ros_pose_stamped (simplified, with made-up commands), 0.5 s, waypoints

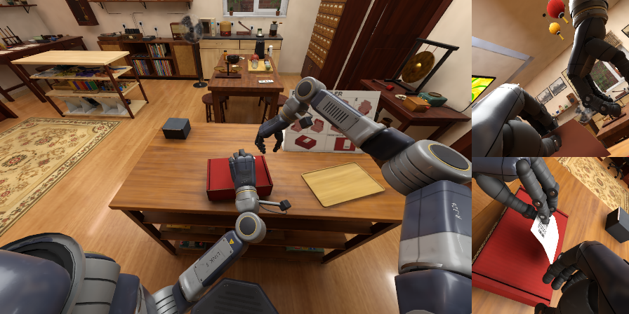R 573 -53 981, 0 -13 -99, -6 99 -13, 26, tips 15 27 124, 21 67 126, 4 67 125, -12 68 122, -28 70 109. L 501 37 991, 86 21 -46, -44 -11 -89, 0, tips 15 -41 123, 21 -52 125, 4 -53 125, -12 -47 121, -28 -49 109. Base. Camera 114 11 1392, 69 10 -71, 14 -99 0
right_pose: {position: {x: 0.5726, y: -0.0532, z: 0.9809}, orientation: {x: 0.032, y: -0.997, z: 0.065, w: 0.001}}
right_gripper: {position: 0.0258}
right_thumb: {thumb_x: 0.0151, thumb_y: 0.0265, thumb_z: 0.1242}
right_index: {index_x: 0.0208, index_y: 0.0674, index_z: 0.1256}
right_middle: {middle_x: 0.0040, middle_y: 0.0672, middle_z: 0.1253}
right_ring: {ring_x: -0.0123, ring_y: 0.0675, ring_z: 0.1219}
right_little: {little_x: -0.0277, little_y: 0.0700, little_z: 0.1092}
left_pose: {position: {x: 0.5010, y: 0.0368, z: 0.9908}, orientation: {x: -0.673, y: 0.524, z: -0.323, w: 0.410}}
left_gripper: {position: 0.0000}
left_thumb: {thumb_x: 0.0151, thumb_y: -0.0413, thumb_z: 0.1234}
left_index: {index_x: 0.0211, index_y: -0.0518, index_z: 0.1253}
left_middle: {middle_x: 0.0041, middle_y: -0.0527, middle_z: 0.1250}
left_ring: {ring_x: -0.0123, ring_y: -0.0465, ring_z: 0.1206}
left_little: {little_x: -0.0276, little_y: -0.0490, little_z: 0.1092}
base: {forward: 0.0000, left: 0.0000, turn_left: 0.000}

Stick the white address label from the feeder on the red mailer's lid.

right_gripper: {position: 0.0256}
right_thumb: {thumb_x: 0.0152, thumb_y: 0.0263, thumb_z: 0.1243}
right_index: {index_x: 0.0208, index_y: 0.0669, index_z: 0.1257}
right_middle: {middle_x: 0.0041, middle_y: 0.0670, middle_z: 0.1254}
right_little: {little_x: -0.0276, little_y: 0.0698, little_z: 0.1092}
left_pose: {position: {x: 0.5018, y: 0.0382, z: 0.9761}, orientation: {x: -0.673, y: 0.524, z: -0.322, w: 0.410}}
left_thumb: {thumb_x: 0.0166, thumb_y: -0.0527, thumb_z: 0.1192}
left_index: {index_x: 0.0203, index_y: -0.0439, index_z: 0.1221}
left_middle: {middle_x: 0.0047, middle_y: -0.0502, middle_z: 0.1242}
left_ring: {ring_x: -0.0120, ring_y: -0.0461, ring_z: 0.1210}
left_little: {little_x: -0.0276, little_y: -0.0487, little_z: 0.1092}
base: {forward: 0.0001, left: 0.0000, turn_left: 0.000}
